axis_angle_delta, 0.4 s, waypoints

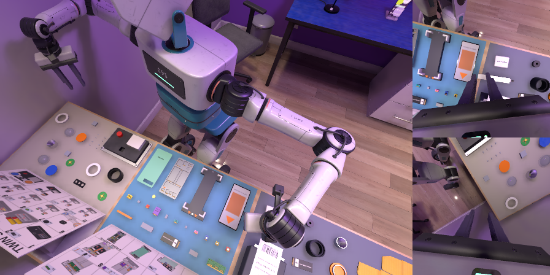R 349 -400 148, 0 0 -100, 93 -38 0, 41. L 236 521 101, -15 -13 -98, -65 76 0, 28. Base. Camera 431 459 826, -37 -33 -87, -69 72 2

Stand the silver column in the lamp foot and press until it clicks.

right position: 0.0 0.0 -0.1; rotation: -0.34 0.94 0.04 0.3
left position: -2.0 5.0 1.0; rotation: -0.03 0.02 1.00 33.5
base: 0.0 0.0 0.0
